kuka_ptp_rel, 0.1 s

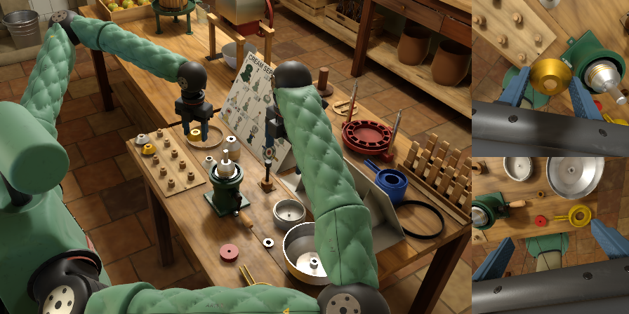R joints 120 47 -89 112 -62 103 -112, 634 -183 393, 0 0 -100, 0 -100 0, 110. L joints 125 53 -110 126 111 -86 97, 590 201 231, 0 1 -100, 47 -88 -1, 56. Torso joints 467. Base. Camera 68 -828 1112, 42 64 -65, 84 -55 0

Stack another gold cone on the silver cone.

R: PTP_REL {A1 -0.02, A2 0.03, A3 -0.01, A4 0.05, A5 -0.02, A6 -0.03, A7 0.01}
L: PTP_REL {A1 -0.23, A2 -2.51, A3 0.66, A4 -1.59, A5 0.81, A6 0.56, A7 0.12}
L: GRIP(50.0)
